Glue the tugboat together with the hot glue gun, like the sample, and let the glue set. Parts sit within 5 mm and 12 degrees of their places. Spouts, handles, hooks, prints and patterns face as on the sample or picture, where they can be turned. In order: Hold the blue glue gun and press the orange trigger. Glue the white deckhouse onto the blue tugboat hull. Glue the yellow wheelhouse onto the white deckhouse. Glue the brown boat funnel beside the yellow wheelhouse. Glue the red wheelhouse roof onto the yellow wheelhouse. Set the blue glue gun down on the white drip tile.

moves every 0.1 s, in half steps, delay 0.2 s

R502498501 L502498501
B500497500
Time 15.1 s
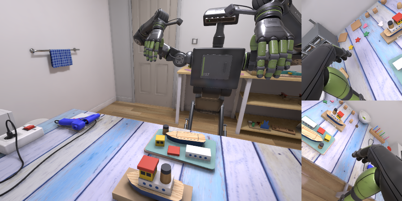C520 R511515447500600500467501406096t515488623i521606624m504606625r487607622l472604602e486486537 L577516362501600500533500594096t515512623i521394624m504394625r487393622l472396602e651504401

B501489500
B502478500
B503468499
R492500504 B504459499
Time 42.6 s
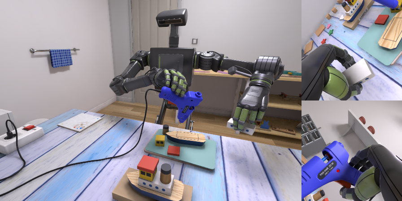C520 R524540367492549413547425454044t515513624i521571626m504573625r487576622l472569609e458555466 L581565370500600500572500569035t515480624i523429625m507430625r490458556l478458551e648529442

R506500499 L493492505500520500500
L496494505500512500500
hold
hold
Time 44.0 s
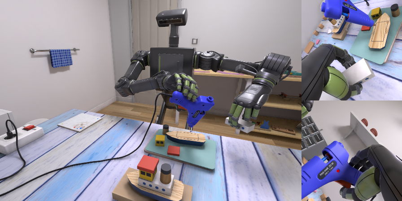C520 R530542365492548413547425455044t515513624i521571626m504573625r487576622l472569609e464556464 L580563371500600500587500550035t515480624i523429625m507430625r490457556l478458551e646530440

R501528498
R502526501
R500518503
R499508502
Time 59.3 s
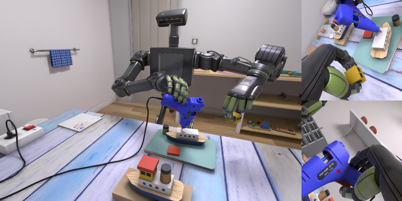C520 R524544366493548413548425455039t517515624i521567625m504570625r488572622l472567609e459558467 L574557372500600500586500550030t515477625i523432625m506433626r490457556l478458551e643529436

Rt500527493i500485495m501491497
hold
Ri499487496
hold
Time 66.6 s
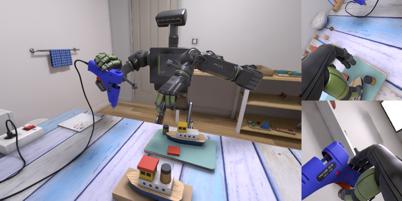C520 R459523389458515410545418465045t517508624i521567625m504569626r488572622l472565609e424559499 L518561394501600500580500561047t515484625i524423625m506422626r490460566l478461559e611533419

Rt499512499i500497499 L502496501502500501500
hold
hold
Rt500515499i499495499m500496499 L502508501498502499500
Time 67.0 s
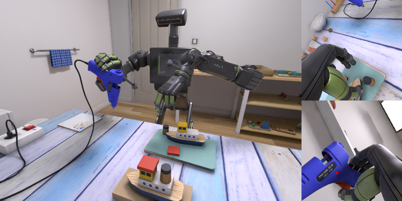C520 R459523389458515410545418465045t517508624i521567625m504569626r488572622l472565609e424559499 L518561394500600500580500559047t515484625i524423625m506422626r490460566l478461559e611533419

Rt500516499 L502520501498506499500
L502536501500512500500
Rr499497499 L503552500500518500500
L503560500500520500500
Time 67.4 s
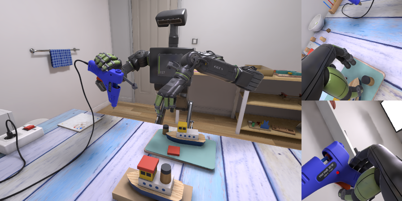C520 R459523389458515410545418465044t517509624i521567625m504569626r488572622l472565609e424559499 L518564394500600499582500557047t515484625i524423625m506422626r490460566l478461559e611534419

L502558501500518500500
L502548501500510500500
L502536501
L502526501
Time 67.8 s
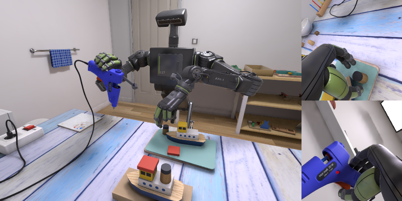C520 R459523389458515410545418465044t517509624i520567625m504569626r487571622l472565609e424559499 L518577394500600500589500545047t515484625i524423625m506422626r490460566l478461559e613540421

L500518503
L500508503
hold
Rt498515499r501498500
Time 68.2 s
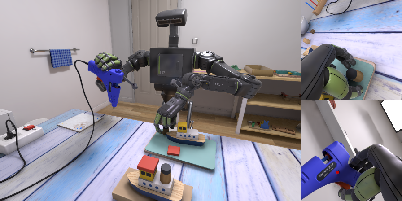C520 R459523389458515410545418465044t517509624i520567625m504569626r487571622l472565609e424559499 L518582394500600500589500545047t515484625i524423625m506422626r490460566l478461559e614544422

hold
Lt500495500i500504501m500506500
hold
Lt500495500i500505500m500506500
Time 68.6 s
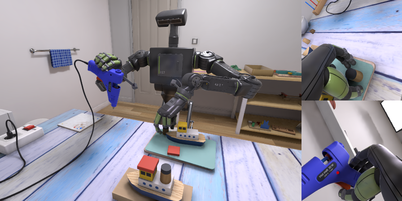C520 R459523389458515410545418465044t516509624i520567625m504569626r487572622l472565609e424559499 L518582394500600500589500545047t515484625i524423625m506422626r490460566l478461559e614544422

Lt500495500i500507500m500506500
Lt500495500i500507500m500506500
Lt499495500i500506500m500506500
Lt499495500i500507500m500506500
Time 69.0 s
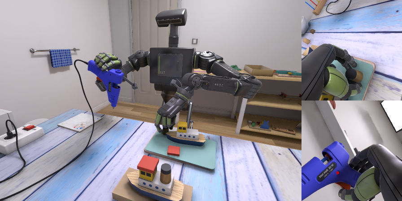C520 R459523389458515410545418465044t516509624i520567625m504569626r487572622l472565609e424559499 L518582394500600500589500545032t516478625i524430626m506431626r490460566l478461559e614544422

Lt500495500i500507500m500506500
Lt500494499i500507499m500506499
Lt500498499i500503499m500502499
Lt501494498i499503498m500503498r500500499
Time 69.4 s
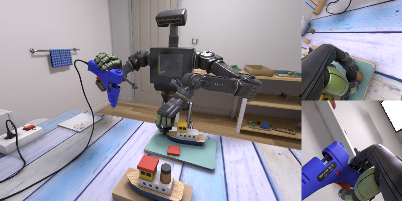C520 R459523389458515410545418465044t516509624i520567625m504569626r487572622l472565609e424559499 L518582394500600500589500545020t515473625i524438626m506437626r490460566l478461559e614544422

Lt501489497i499504498m500504498r500500497l501500498
Lt501486497i499506499m500506498
L502486501i499506499r500500497l501499497
R502496501 L502468501r500500497
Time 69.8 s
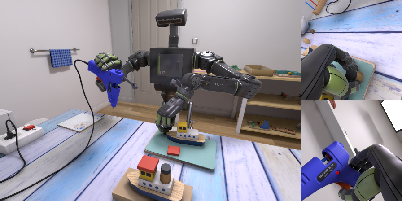C520 R459523389458515410545418465044t516509624i520567625m504569626r487572622l472565609e424559499 L518582394500600500589500545019t515472624i524439625m506438625r490460564l479461558e614544422

R511498499500498500500 L500444503i499507498r500500497l501500498e498468490
R525500495503496500500 L500424503r500500497l500500498
R547500487505494497500 L504412501
R568502480508492496500 L513410497r500499497l500500498
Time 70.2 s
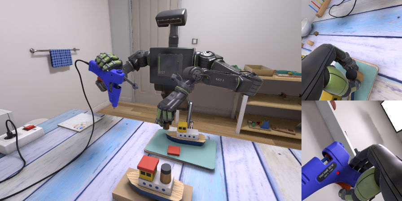C520 R461523389459516410545418465044t516509624i520567625m504569626r487572622l472565609e425559499 L518574394500600500589500545018t515472624i524439626m507438626r490460561l479460555e613540421

R583504474511490496500 L541430487
R590504472511490496500e538488441 L571454476r500499498l500499498
R596504470511488496500e544488440 L592476469500498500500
R594504470511488496500e547488443 L599492467r499499498
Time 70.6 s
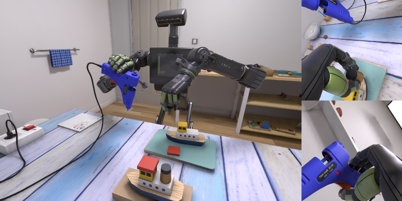C520 R473525384465522409545419463044t516509624i520567625m504569626r487572622l472565609e430559490 L522559392500600500589500545018t515472624i524439626m507438626r490459558l479460553e615532420

R592504472512488494500e550488445 L602498467500498500500
R590504472511488493500e553486448 L600498466500496500500r500499499l500499499
R591504471511488493500t500515499m501496499r499498500 L600496466
R591506471512488494500 L600498466500498500500
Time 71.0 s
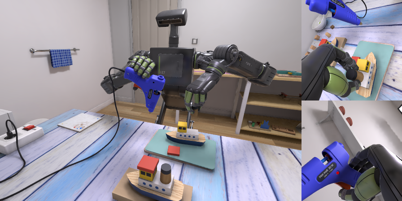C520 R497527376475532409546421459044t516509624i520567625m504569626r487572622l472565609e440556477 L546556384500600500588500547018t515472624i524439626m507438626r490458556l478459552e630531427

R590504472511488496500 L597496466500496500500
R590504472511488496500 L597498466
R588506474512488494500i501494498r500497499e562480465 L592496469498498499500
R581512476511488493500e560484471 L581496473
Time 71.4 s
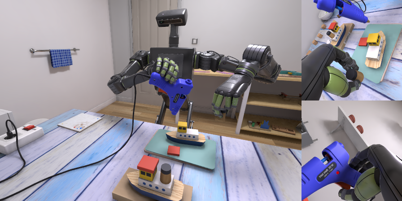C520 R517529369484541410547423457044t516509624i520567625m504569626r486572622l472565609e453553467 L568556375500600500587500549018t515472624i524439626m507438626r490458556l478458551e641530435

R561524482507492495500e547498484 L559496481
R537540489504494498500 L534498489501498498500
R515544497 L515496497
R502540501i500495499r500499500
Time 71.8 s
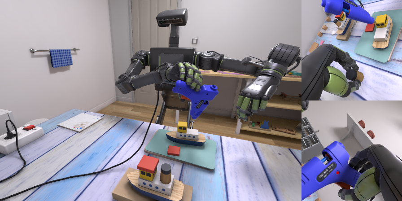C520 R534534364491547412548425455044t517509624i522567625m504569626r486571622l472565609e466550461 L584556370500600500587500550018t515472624i524439626m507438626r490458556l478458551e646529439

R500532503
R500522503
R500510503 L499498502
R497502503
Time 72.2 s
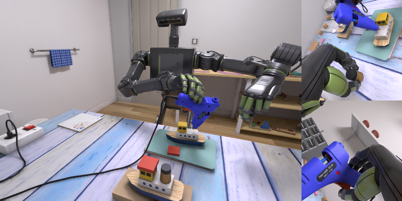C520 R535542363492548412548425455044t517509624i522567625m504569626r486572622l472565609e468556463 L585556369500600500587500550018t515472624i524439626m507438626r490458556l478458551e646529439

hold
hold
hold
Lt502488497r499499500
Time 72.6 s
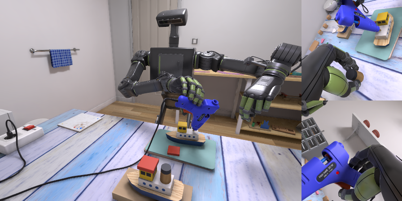C520 R535544363492548412548425455044t517509624i522567625m504569626r486572622l472565609e468557463 L585556369500600500586499550018t515472624i524439626m507438626r490458556l478458551e646529439

R497496503
L496498505
R497494503
hold
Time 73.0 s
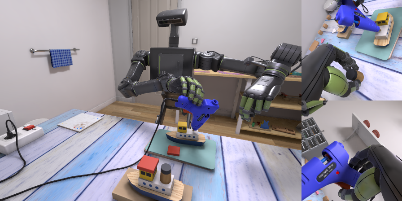C520 R535544363492548412548425455044t517509624i522567625m504569626r486572622l472565609e468557463 L585556369500600500586500550018t515472624i524439626m507438626r490457556l478458551e646529439

R497496503
hold
Rt501525497i499490497m500494498r501496499l501499500 L499496502
R499496502t502538491i499483494m500490496r501495499l501498500
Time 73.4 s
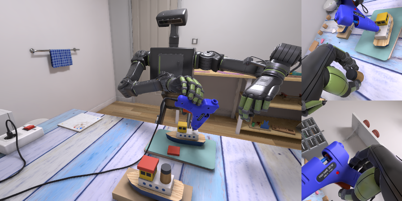C520 R535544363492548412548425455044t517509624i522567625m504569626r486572622l472565609e468557463 L585556369500600500587499550018t515472625i524439626m507438626r489457556l478458551e646529439

Rt503543489i499480493m500488496r501494499
R500494503t502543488i499479493m500487496l500498500
Ri499478493m500487496r500494499l500498500
R500496503t500533492i499482495m500489497r500495499
